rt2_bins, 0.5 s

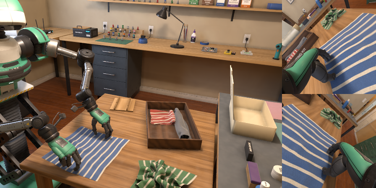R 596 -167 755, 1 0 -100, 100 4 1, 52, tips 15 13 124, 24 80 126, 6 80 125, -10 40 66, -21 39 60. L 591 76 755, 1 -1 -100, -100 -2 -1, 52, tips 15 -13 124, 24 -80 125, 6 -80 125, -10 -40 66, -21 -39 60. Base. Camera 1142 -703 1425, -36 83 -42, 91 41 4

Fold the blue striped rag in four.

0 128 129 126 128 128 128 150 128 135 129 127 121 128 128 121 128 128 128 128 128 128 128 128 128 127 128 128 128 150 128 121 128 128 135 128 128 134 128 128 128 128 128 128 128 128 128 128
